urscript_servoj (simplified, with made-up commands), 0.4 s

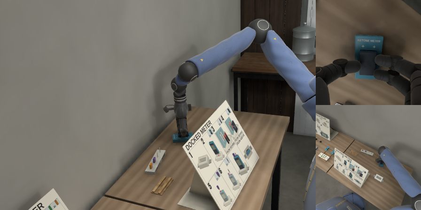R joints 139 22 -129 100 -66 40 -135, 760 -127 36, 0 -1 -100, 43 -90 1, 24, tips 0 -25 159, 15 21 160, -15 21 160. Torso joints 356. Base. Camera 168 1326 894, 40 -82 -40, -91 -40 -10
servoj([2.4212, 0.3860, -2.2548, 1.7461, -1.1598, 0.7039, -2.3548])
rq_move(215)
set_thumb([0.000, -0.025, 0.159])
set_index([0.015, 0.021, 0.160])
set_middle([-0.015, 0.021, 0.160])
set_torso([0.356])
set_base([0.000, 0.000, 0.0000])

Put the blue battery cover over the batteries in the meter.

servoj([2.4038, 0.3974, -2.2341, 1.7523, -1.1766, 0.6847, -2.3539])
rq_move(239)
set_thumb([0.000, -0.017, 0.156])
set_index([0.015, 0.015, 0.157])
set_middle([-0.015, 0.015, 0.157])
set_base([0.000, 0.000, -0.0001])
